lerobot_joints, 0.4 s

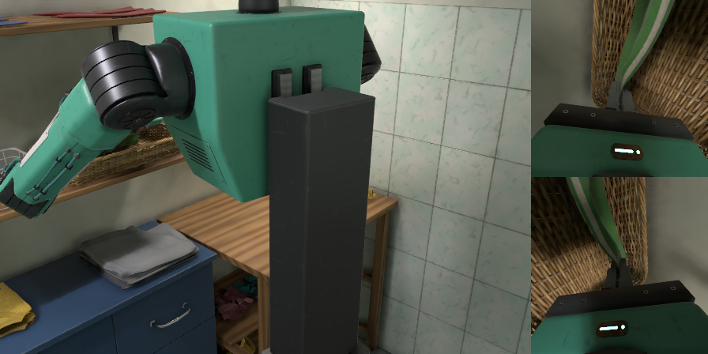R joints 53 11 -48 70 22 -65 -58, 832 -65 410, 67 13 -73, 72 12 69, 4. L joints 48 19 -45 83 13 -78 -40, 790 170 409, 67 11 -74, -72 -14 -68, 4. Torso joints 940. Base. Camera -705 550 894, 74 -55 -38, -60 -80 0
{"right_j1.pos": 53.3, "right_j2.pos": 10.9, "right_j3.pos": -47.6, "right_j4.pos": 69.9, "right_j5.pos": 22.1, "right_j6.pos": -64.8, "right_j7.pos": -58.4, "right_grip.pos": 4, "left_j1.pos": 47.6, "left_j2.pos": 18.9, "left_j3.pos": -44.6, "left_j4.pos": 82.8, "left_j5.pos": 12.6, "left_j6.pos": -78.0, "left_j7.pos": -40.3, "left_grip.pos": 3, "t1.pos": 939.6, "forward.pos": 0.0, "left.pos": 0.0, "turn_left.pos": 0.0}

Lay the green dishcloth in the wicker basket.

{"right_j1.pos": 53.1, "right_j2.pos": 10.9, "right_j3.pos": -47.9, "right_j4.pos": 69.9, "right_j5.pos": 23.9, "right_j6.pos": -68.0, "right_j7.pos": -59.1, "right_grip.pos": 5, "left_j1.pos": 46.9, "left_j2.pos": 18.8, "left_j3.pos": -44.2, "left_j4.pos": 82.9, "left_j5.pos": 15.1, "left_j6.pos": -80.2, "left_j7.pos": -40.9, "left_grip.pos": 3, "t1.pos": 939.6, "forward.pos": 0.0, "left.pos": 0.2, "turn_left.pos": 0.0}
